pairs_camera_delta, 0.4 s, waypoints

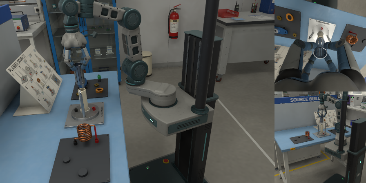R -279 -124 1072, 3 88 48, -43 44 -79, 39, tips 0 -28 157, 28 0 157, 0 29 158, -30 0 157. Base. Camera 1552, -3 -88 -47

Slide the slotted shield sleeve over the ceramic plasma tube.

position x=+3 y=+87 z=+46 grip=-15 thumb thumb_x=+0 thumb_y=+10 thumb_z=-4 index index_x=-15 index_y=+0 index_z=-6 middle middle_x=+0 middle_y=-17 middle_z=-7 ring ring_x=+13 ring_y=+0 ring_z=-6 | base forward=+0 left=+0 turn_left=+0.0
